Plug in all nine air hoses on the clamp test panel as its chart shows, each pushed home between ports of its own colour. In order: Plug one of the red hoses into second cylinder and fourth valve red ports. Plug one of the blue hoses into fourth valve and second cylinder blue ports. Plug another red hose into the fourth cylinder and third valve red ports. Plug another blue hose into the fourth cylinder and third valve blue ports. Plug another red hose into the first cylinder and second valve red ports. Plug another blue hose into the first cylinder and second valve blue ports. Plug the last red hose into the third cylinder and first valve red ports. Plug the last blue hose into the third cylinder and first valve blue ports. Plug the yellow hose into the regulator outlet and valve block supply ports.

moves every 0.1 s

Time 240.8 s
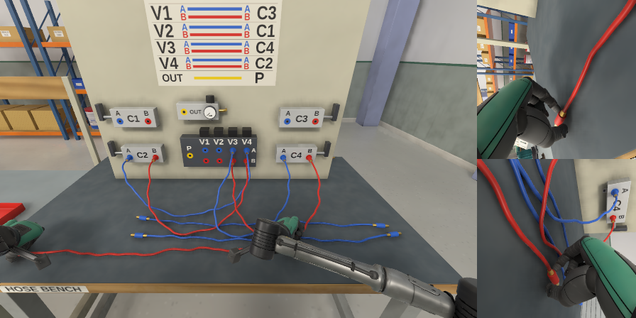C527 R539623347561579501503497600010t513529624i515565625m506543574r490540566l479539560e584579281 L349624343439579501500501400010t514471625i515435625m507457574r490460566l479461559e373552240 E500522

Rt502500500 Lt502500500
Rt503500500
hold
Lt502500500
Rt502505500i500496500 Lt501495500i500503501
R503503500 L501502501
R503503501t502506500 Lt501495500i501504500
Rt502505500i501495500 Lt501495500i501507500
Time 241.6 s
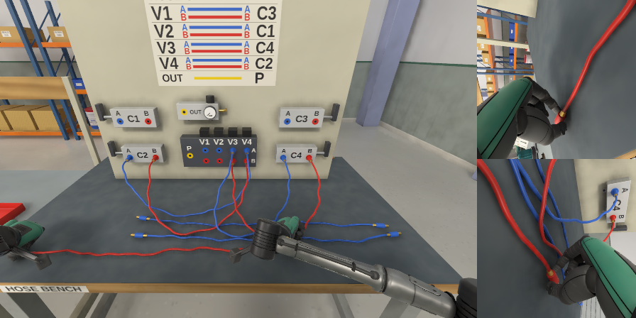C527 R540623347561579501503497600005t513533625i515562625m506543574r490540566l479539560e584579281 L349624343439579501500501400005t514467625i515438626m507457574r490460566l479461559e373552240 E500522

Rt502505500 L501502500t501495500
Ri501495500 Lt501499500i501507500
R502503500499500500500t502507498i501494498 Lt502490497i502511496m500500499r500500499
Rt503516494i503485494m500500497r500500498l500501498 Lt503481492i504521491m500500497r500500497l500500497
Rt504525489i505476489r500500497l501500497 Lt504472488i506528486
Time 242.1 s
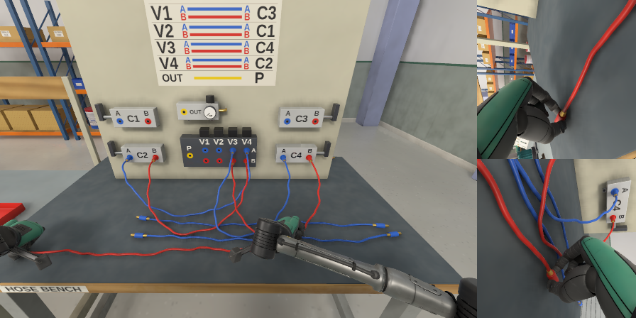C527 R540623347561579501502497600001t514536624i516560625m507544573r490540565l479539559e584579281 L349624343439579501500502400001t515464624i516441626m507456572r490460565l479461558e373552240 E500522

R501503499t504526489i505474488m500500497l501500497 Li505527487m500500497r500500497
Rm500500497r500500497l501501497 Li505527487m500500497r500500497l501499498
R500502499t505532485i507467483m500500497r500500497l501500497 Lt505466483i507534481m500500497l501499498
R500501499t505534483i507466481m500500497l500500498 L500501500t505464482i507536480m500500497r500500497l501499498
R500500499i507465481m500500497r500500497l500500498 L500499500m500500497r500500497l500500498
